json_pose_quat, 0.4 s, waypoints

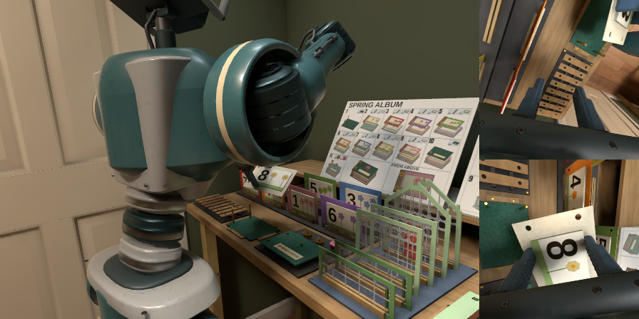R 393 115 165, 55 12 -83, 83 3 56, 71. L 488 239 209, -21 -1 -98, -98 -1 21, 43. Base. Camera -300 -516 409, 68 71 -20, 71 -70 -7
{"right": {"position": [0.393, 0.115, 0.165], "rotation": [0.168, 0.653, 0.697, 0.243], "gripper": 0.071}, "left": {"position": [0.488, 0.239, 0.209], "rotation": [0.077, 0.707, -0.699, -0.074], "gripper": 0.043}, "base": [0.000, 0.000, 0.000]}

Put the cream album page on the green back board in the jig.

{"right": {"position": [0.369, 0.119, 0.139], "rotation": [0.075, 0.741, 0.659, 0.107], "gripper": 0.061}, "left": {"position": [0.459, 0.306, 0.147], "rotation": [0.038, 0.666, -0.744, -0.042], "gripper": 0.096}}
